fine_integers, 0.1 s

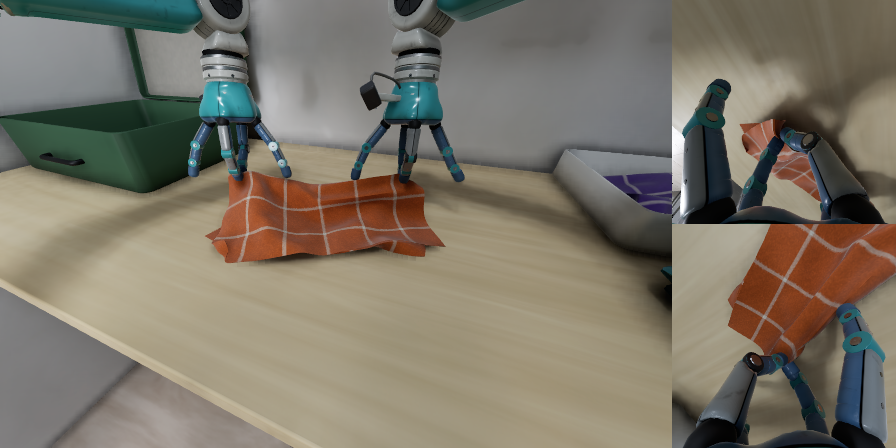R 529 -75 865, -20 0 -98, 98 -4 -20, 0, tips 0 -4 121, 75 0 122, 0 6 120, -83 0 119. L 529 190 864, -20 -1 -98, 98 8 -20, 0, tips 0 4 124, 75 0 121, 0 -9 124, -76 0 122. Base. Head 4 34. Camera 166 6 1014, 83 6 -56, 7 -100 0
52869,-7465,86506,-21564,-20805,2147,0,0,-357,12130,7507,0,12158,0,588,12044,-8294,0,11887,52950,19016,86444,-20340,-21956,2162,0,0,367,12380,7547,0,12141,0,-884,12361,-7577,0,12208,0,0,0,714,5925

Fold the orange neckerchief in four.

54349,-7462,84652,-21469,-20711,2351,0,0,1974,10125,7510,0,12154,0,-2552,9150,-8536,0,11698,54426,19021,84491,-20518,-21573,2326,0,0,-2584,9987,7512,0,12157,0,3017,8773,-7637,0,12162,0,0,0,714,5917
